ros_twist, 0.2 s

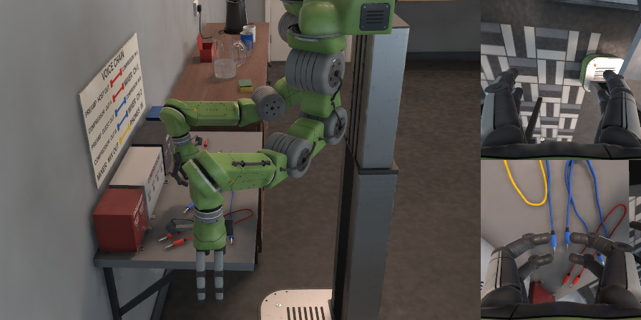R 429 -72 78, -20 10 -97, -86 46 22, 23, tips 18 -20 131, 18 20 131, -18 20 131, -18 -20 131. L 329 506 208, 0 0 -100, 0 -100 0, 126, tips 18 74 147, 18 -74 147, -18 -74 147, -18 74 147. Base. Camera 239 1365 962, 2 -87 -48, -100 -1 -3

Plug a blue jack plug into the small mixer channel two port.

right_twist: {linear: {x: 0.000, y: -0.021, z: -0.002}, angular: {x: 0.02, y: 0.00, z: 0.00}}
right_gripper: {position: 0.024}
right_thumb: {thumb_x: 0.000, thumb_y: 0.000, thumb_z: 0.000}
right_index: {index_x: 0.000, index_y: 0.000, index_z: 0.000}
right_middle: {middle_x: 0.000, middle_y: 0.000, middle_z: 0.000}
right_ring: {ring_x: 0.000, ring_y: 0.000, ring_z: 0.000}
left_twist: {linear: {x: 0.000, y: -0.023, z: 0.014}, angular: {x: 0.02, y: 0.00, z: 0.00}}
left_gripper: {position: 0.126}
left_thumb: {thumb_x: 0.000, thumb_y: 0.000, thumb_z: 0.000}
left_index: {index_x: 0.000, index_y: 0.000, index_z: 0.000}
left_middle: {middle_x: 0.000, middle_y: 0.000, middle_z: 0.000}
left_ring: {ring_x: 0.000, ring_y: 0.000, ring_z: 0.000}
cmd_vel: {linear: {x: -0.002, y: -0.016}, angular: {z: -0.01}}
